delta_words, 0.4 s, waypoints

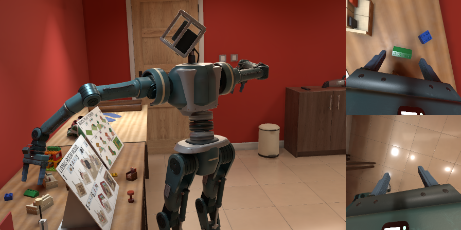R 441 396 2461, -20 94 29, 84 1 54, 76. L -654 607 1454, -17 93 -33, -89 -1 45, 90. Base. Camera 672, -1 22 98, 100 4 0

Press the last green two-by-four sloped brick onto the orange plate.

R right 0 L down 7 tipaway 0 B500500500
